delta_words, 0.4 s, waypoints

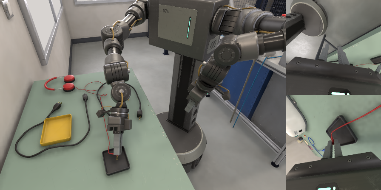R -92 540 396, -3 71 -70, 18 69 70, 8. L 197 493 583, -23 95 19, -64 0 -77, 29. Base. Camera 589, 0 59 80, 100 0 0

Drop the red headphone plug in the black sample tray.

R down 14 near 4 tipaway 0 close 8 L right 0 tipaway 0 B500500500
